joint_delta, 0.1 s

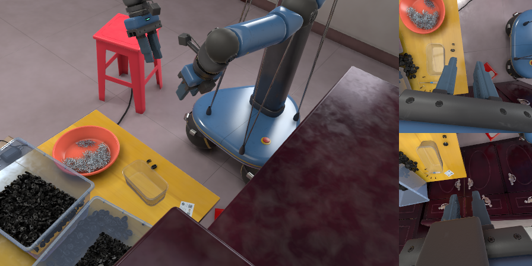R joints -4 26 80 30 -98 96, 599 -66 870, 5 50 -86, -99 -6 -9, 25. L joints -1 36 64 26 -100 83, 637 111 870, -3 -43 -90, -98 21 -7, 31. Torso joints 658. Camera 1203 610 1522, -54 -42 -73, -68 73 9

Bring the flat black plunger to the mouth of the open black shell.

R506581350572573512500 L500574363551557533500
